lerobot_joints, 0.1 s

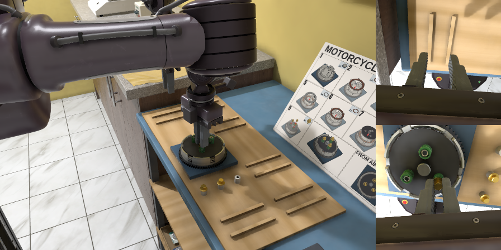R joints 91 16 -107 90 -73 1 152, 466 -31 88, 0 0 -100, 22 -98 0, 11. L joints 108 46 -124 102 -67 8 -36, 480 242 121, 0 0 -100, 0 -100 0, 30. Torso joints 773. Base. Camera 178 -635 580, 32 77 -55, 91 -40 -4
{"right_j1.pos": 91.3, "right_j2.pos": 15.8, "right_j3.pos": -106.9, "right_j4.pos": 90.1, "right_j5.pos": -73.3, "right_j6.pos": 1.0, "right_j7.pos": 151.7, "right_grip.pos": 10, "left_j1.pos": 108.4, "left_j2.pos": 45.7, "left_j3.pos": -124.2, "left_j4.pos": 102.0, "left_j5.pos": -66.9, "left_j6.pos": 8.3, "left_j7.pos": -36.0, "left_grip.pos": 27, "t1.pos": 773.1, "forward.pos": 0.0, "left.pos": 0.0, "turn_left.pos": 0.0}

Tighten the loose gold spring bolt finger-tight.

{"right_j1.pos": 91.3, "right_j2.pos": 15.8, "right_j3.pos": -106.9, "right_j4.pos": 90.0, "right_j5.pos": -73.4, "right_j6.pos": 1.1, "right_j7.pos": 151.6, "right_grip.pos": 23, "left_j1.pos": 108.4, "left_j2.pos": 45.7, "left_j3.pos": -124.2, "left_j4.pos": 102.0, "left_j5.pos": -66.9, "left_j6.pos": 8.3, "left_j7.pos": -36.0, "left_grip.pos": 27, "t1.pos": 773.1, "forward.pos": -0.1, "left.pos": 0.0, "turn_left.pos": 0.0}
